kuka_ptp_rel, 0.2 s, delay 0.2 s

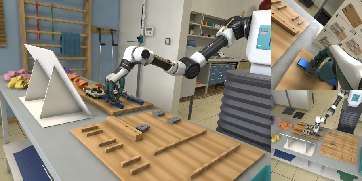R joints 42 19 67 20 -71 -7, 637 -388 60, 0 1 -100, 100 -2 0, 9, tips 15 36 123, 23 59 124, 6 60 124, -10 40 65, -21 39 58. Torso joints 332. Base. Camera 1134 333 315, -63 -74 -24, -77 63 7

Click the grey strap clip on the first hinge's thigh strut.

PTP_REL {A1 0.09, A2 -0.14, A3 -1.10, A4 0.00, A5 0.91, A6 -0.33}
GRIP(16.4)
SET_thumb({thumb_x -0.2, thumb_y -0.4, thumb_z 1.0})
